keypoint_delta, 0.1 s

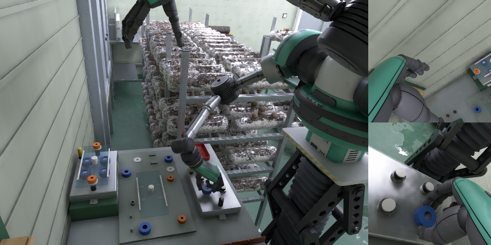R 129 662 696, 0 100 -1, 100 0 0, 35, tips 15 21 125, 23 71 126, 6 72 125, -10 40 66, -22 39 60. L -58 115 577, 0 100 0, 98 0 22, 96, tips 15 12 123, 21 -106 124, 4 -106 125, -13 -107 122, -28 -104 102. Base. Camera 720, 3 48 87, 100 -6 0

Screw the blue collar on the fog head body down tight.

R501500500516500501483500500t500500499i500494500m500495500r500500500l500500500 L500500500 B500500500
